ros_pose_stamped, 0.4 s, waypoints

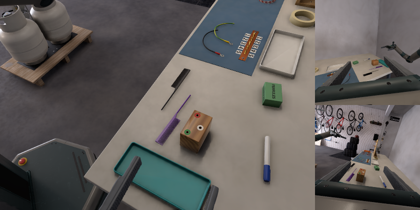R 488 -506 1021, 78 62 -8, 62 -78 7, 128. L 709 183 1100, 9 -99 -7, -98 -10 17, 128. Camera 432 -621 1396, 22 56 -79, 89 -45 -7
right_pose: {position: {x: 0.4883, y: -0.5059, z: 1.0212}, orientation: {x: -0.686, y: -0.267, z: -0.647, w: 0.200}}
right_gripper: {position: 0.1280}
left_pose: {position: {x: 0.7086, y: 0.1834, z: 1.1002}, orientation: {x: 0.581, y: -0.445, z: 0.463, w: 0.500}}
left_gripper: {position: 0.1280}

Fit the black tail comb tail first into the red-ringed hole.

right_pose: {position: {x: 0.5791, y: -0.3722, z: 0.9891}, orientation: {x: -0.793, y: -0.287, z: -0.514, w: 0.158}}
left_pose: {position: {x: 0.7088, y: 0.1836, z: 1.1001}, orientation: {x: 0.581, y: -0.445, z: 0.463, w: 0.500}}
